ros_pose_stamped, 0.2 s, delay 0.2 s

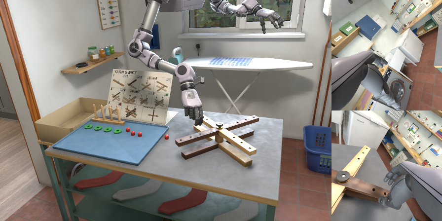R 346 -473 159, 0 0 -100, 74 -67 0, 42, tips 15 18 124, 23 75 125, 5 75 125, -11 40 66, -27 38 59. L 419 317 436, 42 2 -91, -80 47 -36, 96, tips 15 12 123, 26 -105 124, 5 -106 125, -16 -106 122, -40 -102 103. Base. Camera 886 -1393 691, -56 72 -41, 81 58 -7
right_pose: {position: {x: 0.3460, y: -0.4730, z: 0.1594}, orientation: {x: 0.913, y: 0.407, z: 0.000, w: 0.002}}
right_gripper: {position: 0.0424}
right_thumb: {thumb_x: 0.0149, thumb_y: 0.0180, thumb_z: 0.1237}
right_index: {index_x: 0.0231, index_y: 0.0754, index_z: 0.1249}
right_middle: {middle_x: 0.0050, middle_y: 0.0754, middle_z: 0.1252}
right_ring: {ring_x: -0.0113, ring_y: 0.0403, ring_z: 0.0660}
right_little: {little_x: -0.0271, little_y: 0.0378, little_z: 0.0590}
left_pose: {position: {x: 0.4188, y: 0.3175, z: 0.4361}, orientation: {x: -0.503, y: 0.837, z: -0.102, w: 0.191}}
left_gripper: {position: 0.0960}
left_thumb: {thumb_x: 0.0150, thumb_y: 0.0120, thumb_z: 0.1231}
left_index: {index_x: 0.0259, index_y: -0.1054, index_z: 0.1244}
left_middle: {middle_x: 0.0050, middle_y: -0.1062, middle_z: 0.1253}
left_ring: {ring_x: -0.0161, ring_y: -0.1063, ring_z: 0.1217}
left_little: {little_x: -0.0397, little_y: -0.1020, little_z: 0.1032}
base: {forward: 0.0000, left: 0.0000, turn_left: 0.000}

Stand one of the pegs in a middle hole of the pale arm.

right_pose: {position: {x: 0.3333, y: -0.4888, z: 0.1607}, orientation: {x: 0.839, y: 0.545, z: 0.002, w: 0.000}}
right_thumb: {thumb_x: 0.0150, thumb_y: 0.0181, thumb_z: 0.1237}
right_index: {index_x: 0.0232, index_y: 0.0753, index_z: 0.1249}
right_middle: {middle_x: 0.0050, middle_y: 0.0759, middle_z: 0.1251}
right_ring: {ring_x: -0.0115, ring_y: 0.0405, ring_z: 0.0657}
right_little: {little_x: -0.0275, little_y: 0.0383, little_z: 0.0582}
left_pose: {position: {x: 0.4186, y: 0.3175, z: 0.4361}, orientation: {x: -0.503, y: 0.837, z: -0.102, w: 0.191}}
base: {forward: 0.0000, left: 0.0001, turn_left: 0.000}
